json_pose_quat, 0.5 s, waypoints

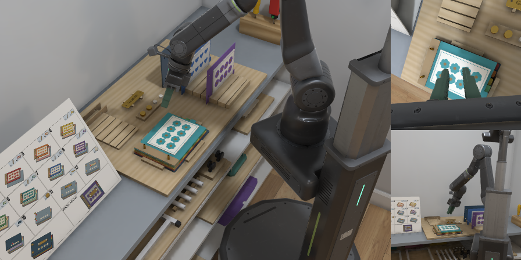R 302 360 963, 2 37 -93, 82 -54 -20, 22. Base. Camera -764 841 1961, 63 -35 -69, -49 -87 -1
{"arm": {"position": [0.302, 0.360, 0.963], "rotation": [0.162, -0.873, -0.450, -0.094], "gripper": 0.022}, "base": [0.000, 0.000, 0.000]}

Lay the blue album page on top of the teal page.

{"arm": {"position": [0.378, 0.288, 1.015], "rotation": [0.301, -0.718, -0.603, -0.173]}}
